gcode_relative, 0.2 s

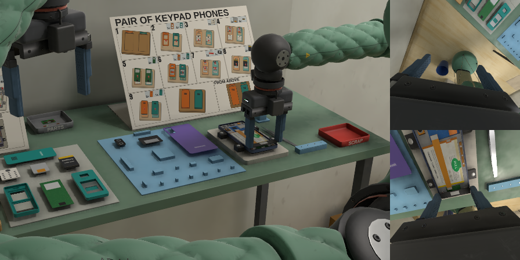R 531 -244 43, 0 0 -100, -39 -92 0, 71. L 550 328 302, 0 0 -100, 0 -100 0, 110. Camera -111 798 604, 58 -71 -41, -77 -64 3

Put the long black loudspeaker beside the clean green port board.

T1 G91 G1 X0.5 Y1.3 Z-0.2 A0.0 B0.0 C0.0 S67.7
T2 G91 G1 X0.0 Y0.2 Z0.0
